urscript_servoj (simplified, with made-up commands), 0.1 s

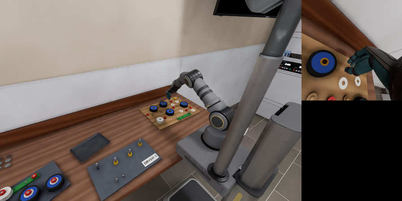R joints -1 54 -27 79 46 18 -27, 628 -168 891, 0 -1 -100, 93 -37 0, 13, tips 13 27 105, 18 52 105, 4 52 105. Torso joints 586. Base. Camera -183 633 1540, 69 -51 -51, -58 -81 3
servoj([-0.0222, 0.9375, -0.4688, 1.3724, 0.8015, 0.3159, -0.4646])
rq_move(214)
set_thumb([0.013, 0.027, 0.105])
set_index([0.018, 0.052, 0.105])
set_middle([0.004, 0.052, 0.105])
set_torso([0.586])
set_base([0.000, 0.000, 0.0000])

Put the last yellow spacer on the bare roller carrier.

servoj([-0.0115, 0.9698, -0.4984, 1.3240, 0.7988, 0.3429, -0.4275])
rq_move(183)
set_thumb([0.013, 0.019, 0.105])
set_index([0.018, 0.059, 0.105])
set_middle([0.004, 0.059, 0.105])
set_base([0.000, 0.000, 0.0001])
